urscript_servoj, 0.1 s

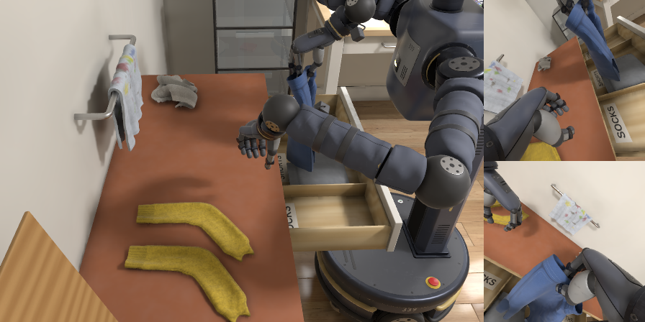R joints 106 9 -82 122 67 -108 108, 404 48 957, 14 0 -99, 99 -1 14, 0, tips 15 31 124, 21 46 124, 5 46 125, -13 47 121, -28 48 110. L joints 78 67 -69 99 111 -71 -41, 508 277 870, 0 -1 -100, -34 94 -1, 31, tips 15 -24 124, 21 -69 125, 4 -70 125, -13 -70 122, -28 -72 109. Torso joints 534. Base. Camera 574 1121 1550, -1 -77 -63, -100 1 0
servoj([1.8451, 0.1525, -1.4235, 2.1327, 1.1650, -1.8851, 1.8853]) # right
rq_move(255) # right
set_thumb([0.015, 0.031, 0.124]) # right
set_index([0.021, 0.046, 0.124]) # right
set_middle([0.005, 0.046, 0.125]) # right
set_ring([-0.013, 0.047, 0.121]) # right
set_little([-0.028, 0.048, 0.110]) # right
servoj([1.3575, 1.1682, -1.2046, 1.7302, 1.9328, -1.2468, -0.7146]) # left
rq_move(173) # left
set_thumb([0.015, -0.024, 0.124]) # left
set_index([0.021, -0.069, 0.125]) # left
set_middle([0.004, -0.070, 0.125]) # left
set_ring([-0.013, -0.070, 0.122]) # left
set_little([-0.028, -0.072, 0.109]) # left
set_torso([0.534])
set_base([0.000, 0.000, 0.0000])

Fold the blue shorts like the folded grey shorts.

servoj([1.8455, 0.1522, -1.4226, 2.1322, 1.1658, -1.8857, 1.8851]) # right
set_thumb([0.020, 0.071, 0.104]) # right
set_index([0.017, 0.025, 0.112]) # right
set_middle([0.005, 0.037, 0.118]) # right
set_little([-0.028, 0.049, 0.110]) # right
rq_move(172) # left
set_thumb([0.015, -0.023, 0.124]) # left
set_index([0.021, -0.070, 0.125]) # left
set_little([-0.027, -0.072, 0.109]) # left
set_base([0.000, 0.000, -0.0004])
